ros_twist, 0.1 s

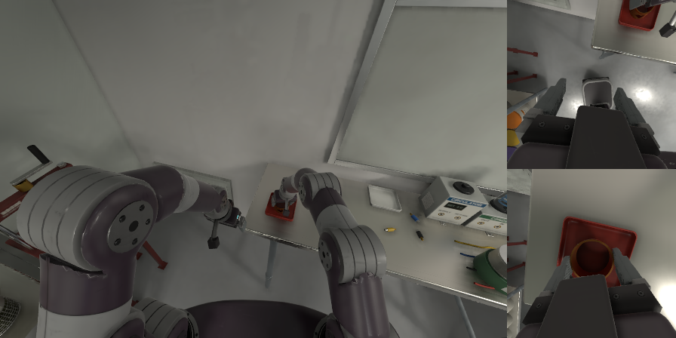R 611 -119 39, 32 4 -95, 12 -99 0, 76. L 374 96 232, 28 -8 -96, -27 -96 0, 92. Base. Camera 25 3 817, 73 2 -69, 3 -100 0

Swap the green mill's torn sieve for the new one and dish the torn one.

right_twist: {linear: {x: 0.003, y: 0.002, z: 0.004}, angular: {x: 0.00, y: 0.00, z: 0.00}}
right_gripper: {position: 0.093}
left_twist: {linear: {x: 0.000, y: 0.000, z: 0.000}, angular: {x: 0.00, y: 0.00, z: 0.00}}
left_gripper: {position: 0.092}
cmd_vel: {linear: {x: 0.000, y: 0.000}, angular: {z: 0.00}}
